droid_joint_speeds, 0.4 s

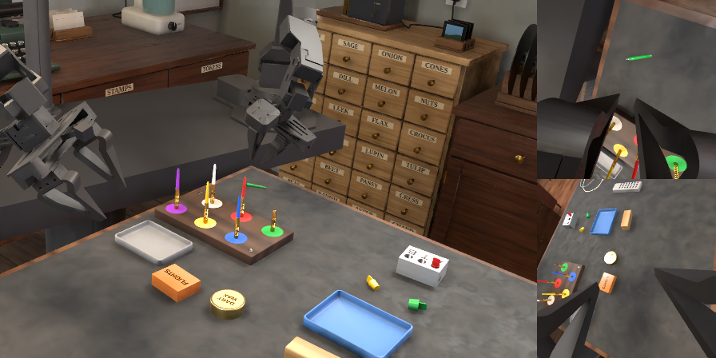R joints 20 9 98 29 40 147, 514 -234 201, 42 49 -77, 62 -77 -15, 66. L joints 37 16 105 21 69 -44, 316 195 86, -32 -18 -93, 89 29 -36, 19. Camera 1185 -601 597, -65 63 -42, 65 75 10

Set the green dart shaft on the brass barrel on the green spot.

[0.00, 0.00, 0.00, 0.00, 0.00, 0.00, 0.00, -0.29, 0.09, 0.17, 0.25, 0.02, 1.48, 0.72]
